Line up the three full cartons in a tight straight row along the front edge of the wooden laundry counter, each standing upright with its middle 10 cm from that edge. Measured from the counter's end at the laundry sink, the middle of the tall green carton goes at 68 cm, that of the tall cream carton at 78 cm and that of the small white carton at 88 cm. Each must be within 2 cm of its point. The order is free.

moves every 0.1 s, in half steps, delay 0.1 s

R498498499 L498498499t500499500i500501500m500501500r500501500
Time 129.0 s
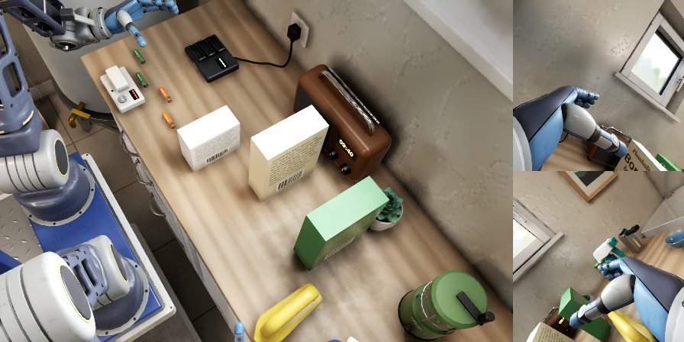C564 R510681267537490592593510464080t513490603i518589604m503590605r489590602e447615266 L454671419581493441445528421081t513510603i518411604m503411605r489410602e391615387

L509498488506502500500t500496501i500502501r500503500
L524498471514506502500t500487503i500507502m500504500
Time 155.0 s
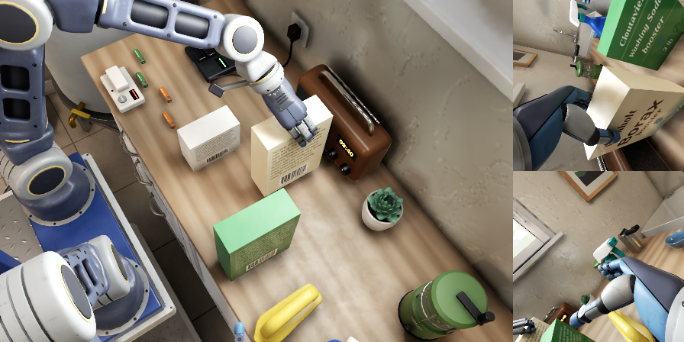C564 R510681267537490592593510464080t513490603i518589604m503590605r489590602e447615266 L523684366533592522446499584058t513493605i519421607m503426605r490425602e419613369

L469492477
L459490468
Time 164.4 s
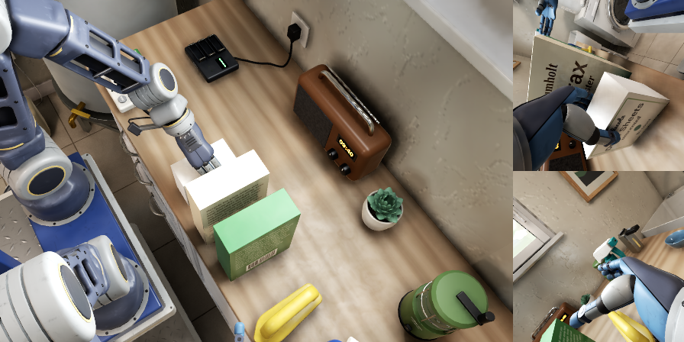C564 R510681267537490592593510464080t513490603i518589604m503590605r489590602e447615266 L478718362525596516449499586055t512494605i518427605m503427605r489427602e408609361

L498500499
Lt501483499
hold
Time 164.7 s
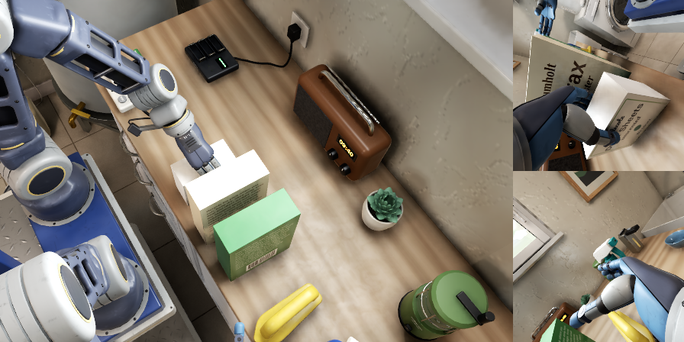C564 R510681267537490592593510464080t513490603i518589604m503590605r489590602e447615266 L478718362525596516449499586055t511494605i518427605m503427605r489427602e408610361

Lt501487499i500506500m501505500
Lt500496500i500502500m500501500r500501500
L498498499t500501500i500499500m500499500r500499500
Lt500503500i500496500m500496500r500496500
Lt500504500i500495500m500495500r500494500
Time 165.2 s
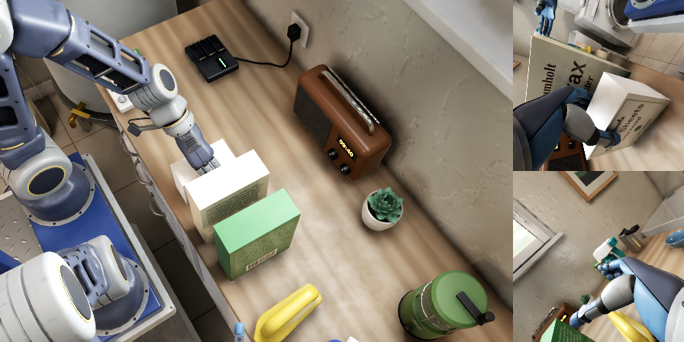C564 R510681267537490592593510464080t513490603i518589604m503590605r489590602e447615266 L478718362525596516449499586057t512496605i518427605m503427605r489427602e408610361

L500496500t500513499i500487500m500487500r500489500
L498492499t501511499
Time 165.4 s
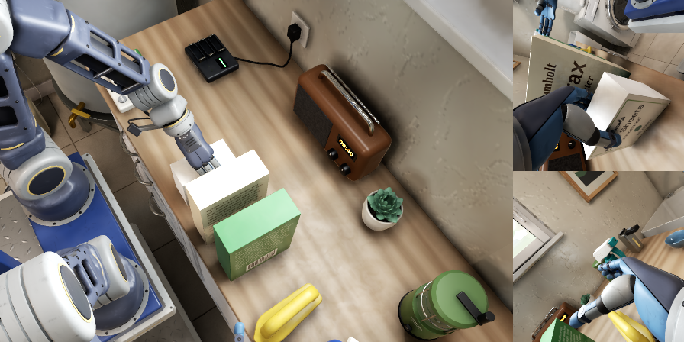C564 R510681267537490592593510464080t513490603i518589604m503590605r489590602e447615266 L478718362525596516449499586062t512498605i518424605m503424605r489424602e408610361

L497474497t501507499r500492500
L492450498
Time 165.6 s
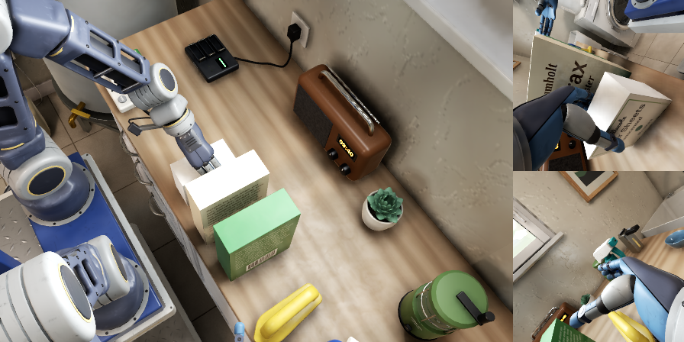C564 R510681267537490592593510464080t513490603i518589604m503590605r489590602e447615266 L478717362525596516449499586080t512507604i518414605m503415605r489416602e408609361

L480428505
L466416518
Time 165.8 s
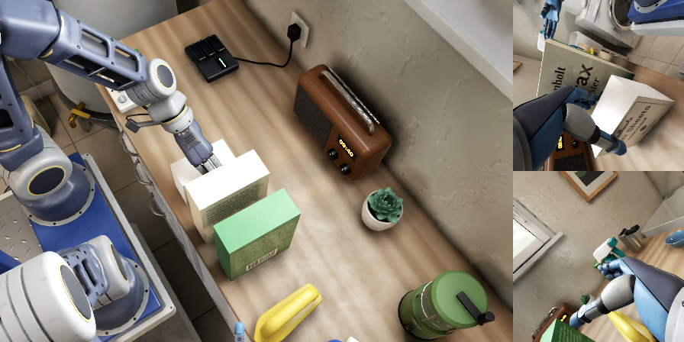C564 R510681268537490592593510464080t513490603i518589604m503590605r489590602e447615266 L478712362525596516449499586081t513508604i518414605m503413605r489413602e403609357

L450422532e441502433
L439436542
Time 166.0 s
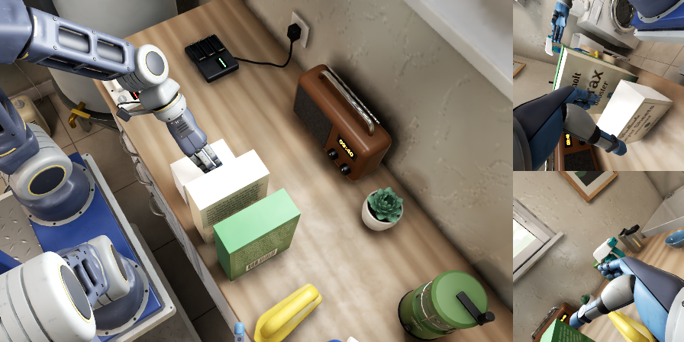C564 R510681267537490592593510464080t513490603i518589604m503590605r489590602e447615266 L475703364525595516449499586081t513509604i518414605m503413605r489412602e396608350

L444456541
L459472530
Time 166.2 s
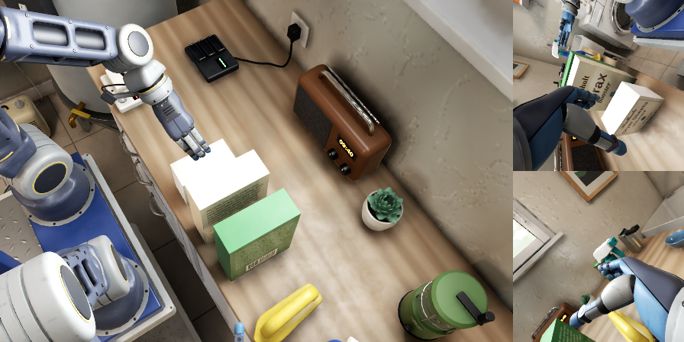C564 R510681267537490592593510464080t513490603i518589604m503590605r489590602e447615266 L468696368525595516449499586081t513509604i518414605m503413605r489412602e391609343

L477486517
hold
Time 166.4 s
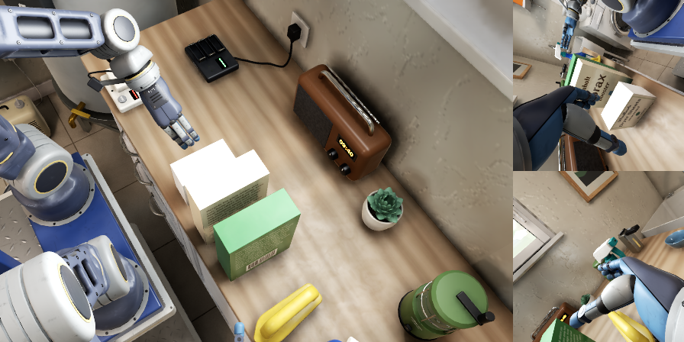C564 R510681267537490592593510464080t513490603i518589604m503590605r489590602e447615266 L464693372525596516449499586081t513509604i518414605m503413605r489412602e389609341

hold
hold
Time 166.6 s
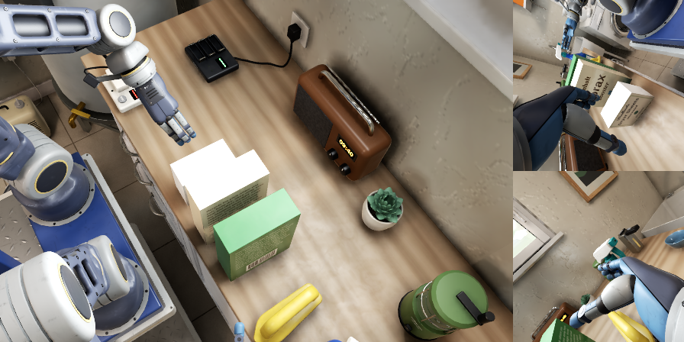C564 R510681267537490592593510464080t513490603i518589604m503590605r489590602e447615266 L463693373525596516449499586081t513509604i518414605m503413605r489412602e388609340

hold
hold
L500498500
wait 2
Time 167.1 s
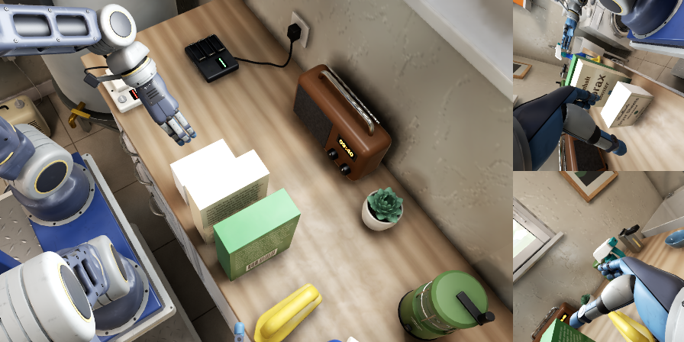C564 R510681267537490592593510464080t513490603i518589604m503590605r489590602e447615266 L463693373525596516449499586081t513509604i518414605m503413605r489412602e388609340

L498500499
hold
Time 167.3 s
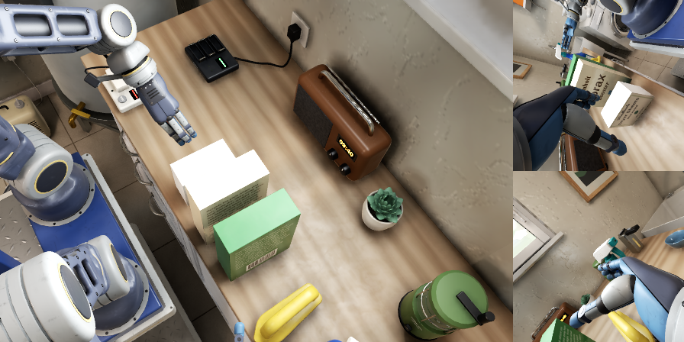C564 R510681267537490592593510464080t513490603i518589604m503590605r489590602e447615266 L463693373525596516449499586081t513509604i518414605m503413605r489412602e388609340

hold
hold
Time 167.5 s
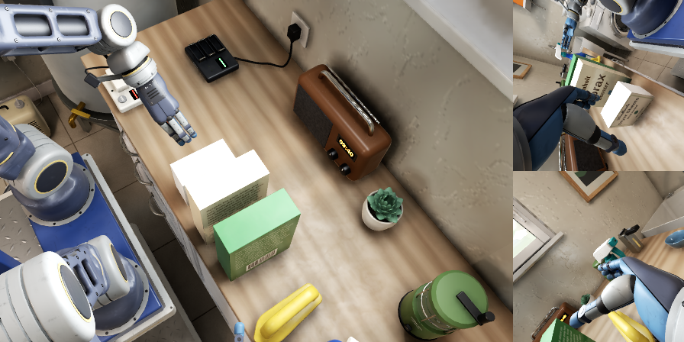C564 R510681267537490592593510464080t513490603i518589604m503590605r489590602e447615266 L463693373525596516449499586081t513509604i518414605m503413605r489412602e388609341

hold
hold
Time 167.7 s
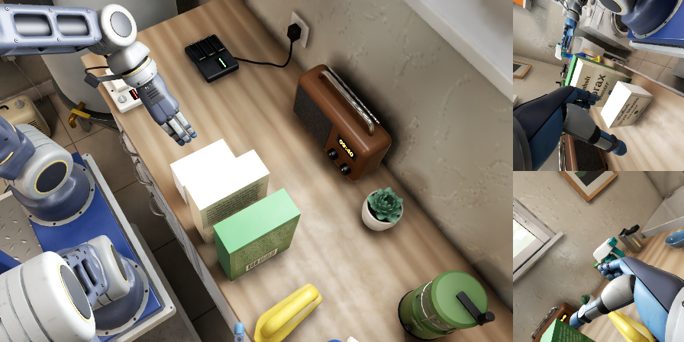C564 R510681267537490592593510464080t513490603i518589604m503590605r489590602e447615266 L463693373525596516449499586081t513509604i518414605m503413605r489412602e388609341

hold
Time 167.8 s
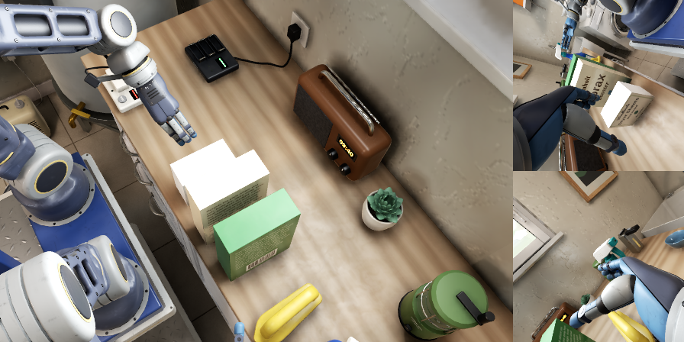C564 R510681267537490592593510464080t513490603i518589604m503590605r489590602e447615266 L463693373525596516449499586081t513509604i518414605m503413605r489412602e388609341

hold
hold
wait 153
done
